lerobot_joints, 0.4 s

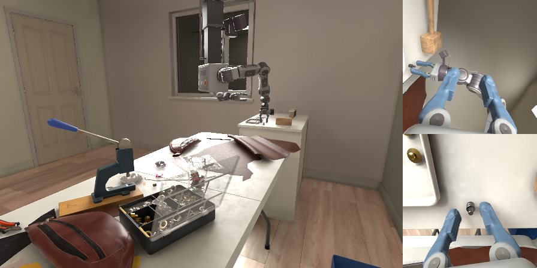R joints 103 10 32 91 35 -12 -70, 392 -154 33, 0 0 -100, 87 -50 0, 28. L joints 46 66 77 133 -41 6 132, 346 96 213, 71 -71 0, 0 0 100, 30. Torso joints 528. Base. Camera -602 -1771 363, 27 94 -23, 96 -28 -1
{"right_j1.pos": 103.4, "right_j2.pos": 10.2, "right_j3.pos": 32.4, "right_j4.pos": 91.3, "right_j5.pos": 34.8, "right_j6.pos": -12.2, "right_j7.pos": -69.7, "right_grip.pos": 39, "left_j1.pos": 45.8, "left_j2.pos": 66.2, "left_j3.pos": 77.1, "left_j4.pos": 133.4, "left_j5.pos": -40.6, "left_j6.pos": 6.2, "left_j7.pos": 131.7, "left_grip.pos": 42, "t1.pos": 527.7, "forward.pos": 0.0, "left.pos": 0.0, "turn_left.pos": 0.0}

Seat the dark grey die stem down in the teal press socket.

{"right_j1.pos": 102.0, "right_j2.pos": 10.0, "right_j3.pos": 31.9, "right_j4.pos": 90.3, "right_j5.pos": 34.1, "right_j6.pos": -11.6, "right_j7.pos": -70.0, "right_grip.pos": 39, "left_j1.pos": 45.8, "left_j2.pos": 66.2, "left_j3.pos": 77.1, "left_j4.pos": 133.4, "left_j5.pos": -40.6, "left_j6.pos": 6.2, "left_j7.pos": 131.7, "left_grip.pos": 42, "t1.pos": 527.7, "forward.pos": 0.0, "left.pos": -0.1, "turn_left.pos": 0.0}
